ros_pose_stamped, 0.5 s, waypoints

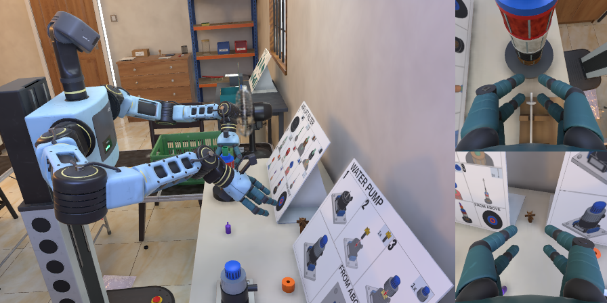R 574 -244 935, 73 12 -67, 15 -99 -1, 41, tips 19 -29 131, 19 29 131, -19 29 131, -19 -29 131. L 496 124 866, -10 -55 -83, -98 17 0, 19, tips 18 18 131, 19 -18 131, -19 -18 131, -19 18 131. Base. Camera 450 -1060 1451, 4 91 -40, 100 -7 -7
right_pose: {position: {x: 0.5744, y: -0.2443, z: 0.9350}, orientation: {x: -0.911, y: -0.068, z: -0.406, w: 0.035}}
right_gripper: {position: 0.0412}
right_thumb: {thumb_x: 0.0186, thumb_y: -0.0287, thumb_z: 0.1309}
right_index: {index_x: 0.0186, index_y: 0.0287, index_z: 0.1312}
right_middle: {middle_x: -0.0186, middle_y: 0.0286, middle_z: 0.1310}
right_ring: {ring_x: -0.0186, ring_y: -0.0287, ring_z: 0.1312}
left_pose: {position: {x: 0.4956, y: 0.1243, z: 0.8655}, orientation: {x: 0.614, y: -0.733, z: 0.188, w: 0.224}}
left_gripper: {position: 0.0192}
left_thumb: {thumb_x: 0.0181, thumb_y: 0.0178, thumb_z: 0.1306}
left_index: {index_x: 0.0186, index_y: -0.0176, index_z: 0.1307}
left_middle: {middle_x: -0.0186, middle_y: -0.0176, middle_z: 0.1305}
left_ring: {ring_x: -0.0186, ring_y: 0.0179, ring_z: 0.1307}
base: {forward: 0.0000, left: 0.0000, turn_left: 0.000}

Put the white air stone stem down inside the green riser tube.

right_pose: {position: {x: 0.5967, y: -0.4213, z: 0.8642}, orientation: {x: -0.918, y: 0.136, z: -0.370, w: -0.055}}
right_gripper: {position: 0.0422}
right_thumb: {thumb_x: 0.0186, thumb_y: -0.0295, thumb_z: 0.1313}
right_index: {index_x: 0.0186, index_y: 0.0290, index_z: 0.1312}
right_middle: {middle_x: -0.0186, middle_y: 0.0290, middle_z: 0.1311}
right_ring: {ring_x: -0.0186, ring_y: -0.0290, ring_z: 0.1312}
left_pose: {position: {x: 0.4957, y: 0.1239, z: 0.8658}, orientation: {x: 0.614, y: -0.733, z: 0.188, w: 0.224}}
left_gripper: {position: 0.0196}
left_thumb: {thumb_x: 0.0182, thumb_y: 0.0180, thumb_z: 0.1306}
left_index: {index_x: 0.0186, index_y: -0.0181, index_z: 0.1306}
left_middle: {middle_x: -0.0186, middle_y: -0.0180, middle_z: 0.1306}
left_ring: {ring_x: -0.0186, ring_y: 0.0184, ring_z: 0.1309}
base: {forward: 0.0000, left: -0.0001, turn_left: 0.000}
